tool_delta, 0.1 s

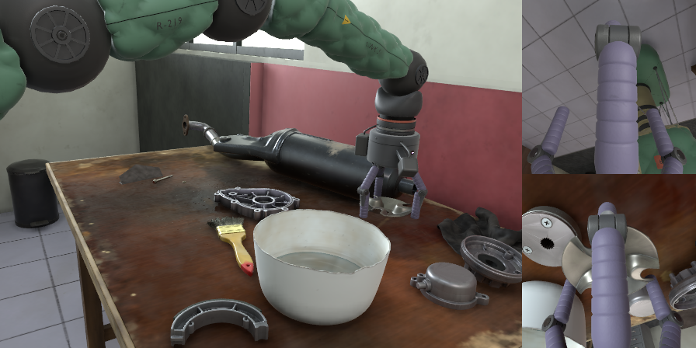R 237 285 698, 1 100 1, 86 -2 50, 91. L -735 284 699, 0 100 0, 85 0 53, 102. Camera 360, 1 31 95, 100 -4 0

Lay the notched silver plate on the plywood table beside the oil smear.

R529463495500500500490 L500500500500500500500
